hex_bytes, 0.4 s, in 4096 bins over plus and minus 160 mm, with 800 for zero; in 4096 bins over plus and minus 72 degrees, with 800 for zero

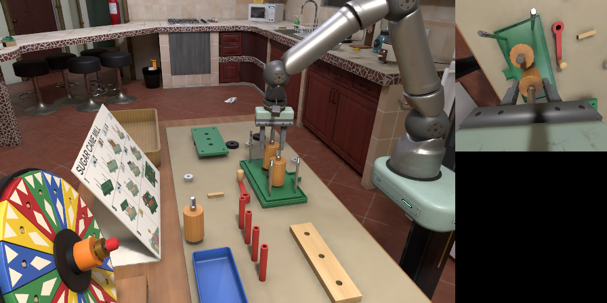R 141 447 941, 0 100 0, -100 0 1, 49. Base. Camera 592, 0 45 90, 100 -1 0

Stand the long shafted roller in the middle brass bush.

81A7F983780080080EA58800800800
